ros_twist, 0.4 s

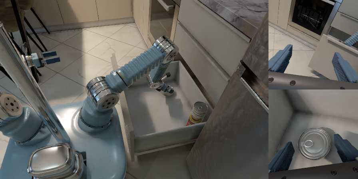R 352 -651 62, 29 -63 -72, -91 -42 0, 94. L 478 45 367, 31 -94 -14, -93 -33 17, 94. Camera -443 -235 955, 67 -14 -73, -22 -98 -1

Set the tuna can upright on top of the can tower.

right_twist: {linear: {x: 0.003, y: -0.010, z: -0.023}, angular: {x: 0.02, y: 0.00, z: 0.00}}
right_gripper: {position: 0.094}
left_twist: {linear: {x: 0.000, y: 0.000, z: 0.000}, angular: {x: 0.00, y: 0.00, z: 0.00}}
left_gripper: {position: 0.094}
